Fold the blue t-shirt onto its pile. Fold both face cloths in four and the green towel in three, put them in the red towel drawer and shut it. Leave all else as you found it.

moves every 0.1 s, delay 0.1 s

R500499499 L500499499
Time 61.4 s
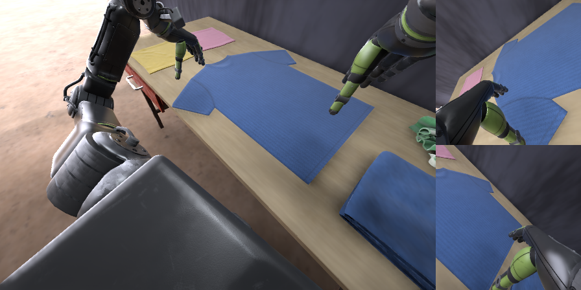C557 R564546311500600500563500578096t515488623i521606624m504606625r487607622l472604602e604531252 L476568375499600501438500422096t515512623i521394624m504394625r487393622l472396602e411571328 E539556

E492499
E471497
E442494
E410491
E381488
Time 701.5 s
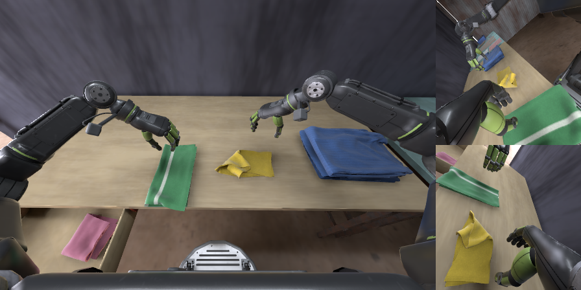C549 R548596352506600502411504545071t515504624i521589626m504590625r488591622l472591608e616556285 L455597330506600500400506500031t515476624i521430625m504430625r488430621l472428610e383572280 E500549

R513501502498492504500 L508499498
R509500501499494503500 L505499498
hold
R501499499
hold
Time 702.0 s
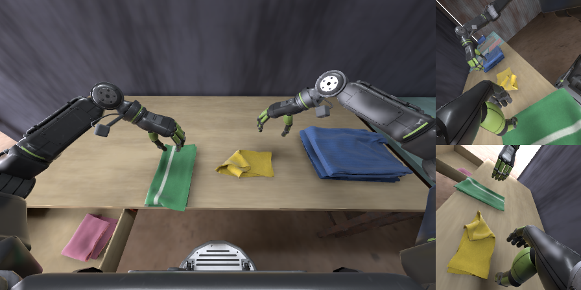C549 R553597352500600501406500534071t515504624i521589626m504590625r488591622l472591608e616557285 L458597330506600500400506500031t515476624i521430625m504430625r488430621l472428610e384572281 E500549

L500500499
hold
L500499499
L499499499
R499499499
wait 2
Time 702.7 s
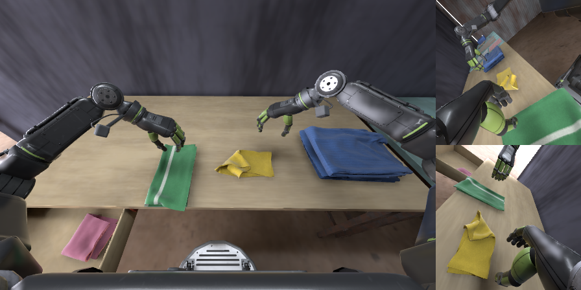C549 R553597352500600501406500534071t515504624i521589626m504590625r488591622l472591608e616557285 L458597330506600500400506500031t515476624i521430625m504430625r488430621l472428610e384572281 E500549

hold
R497502497500498500500 L498499499
R493506495500496500500 L495499499
R488509494499493500500e495500506 L493499499
R485512493499491500500e493502508 L491499499
R482514491500489500500 L489499499
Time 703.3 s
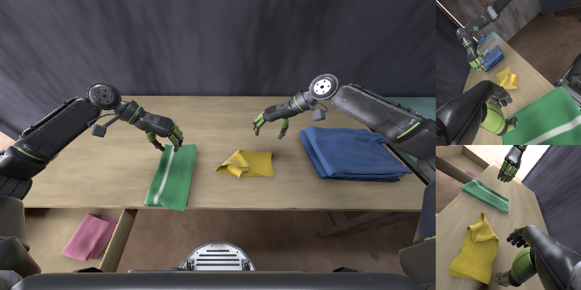C549 R548601350500600500403500525071t515504624i521589626m504590625r488591622l472591608e615558287 L455597330506600500400506500031t515476624i521430625m504430625r488430621l472428610e383572279 E500549

R479517489500487500500 L487499499
R478519489500487500500 L487500499
R479519489500487500500 L487500499
R479519489500487500500 L487499499
R479518489500487500500 L487498499
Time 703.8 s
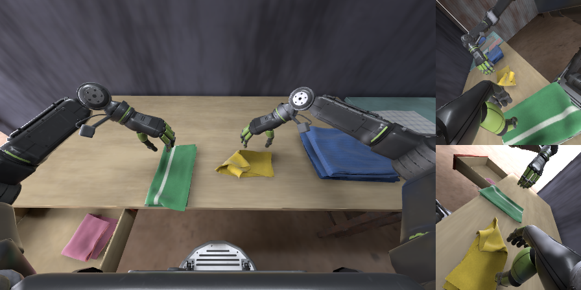C549 R537612345500600500400500501071t515504624i521589626m504590625r488591622l472591608e609564292 L448597330507600500400507500031t515476624i521430625m504430625r488430621l472428610e380571276 E500549

R480519490500487500500 L487499499
R482521491500488500500 L487499499
R487523493500492500500 L488499499
R492524495500496500500e493509503 L489499499
R496523496 L490499499
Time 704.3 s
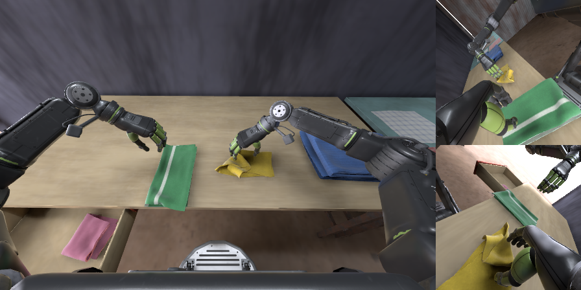C549 R528625341501600499402501483071t515504624i521589626m504590625r488591622l472591608e603570296 L441597330507600500400507500031t515476624i521430625m504430625r488430621l472428610e378570272 E500549

R498521498 L492499499
R500516499 L494499499
R500511499 L496499499
R500505499
hold
